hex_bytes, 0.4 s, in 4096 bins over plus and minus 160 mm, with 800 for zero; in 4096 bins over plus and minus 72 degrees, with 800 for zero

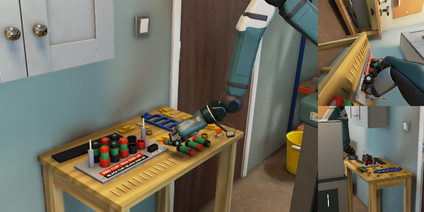R 65 562 1137, -43 79 44, -82 -13 -56, 10, tips 15 28 124, 16 64 125, 7 43 66. Base. Camera 628, 1 35 93, 100 -2 0

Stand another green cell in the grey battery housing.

63E9A07EA84D9F6AD7FFF8008008008008008008008007EF800800800
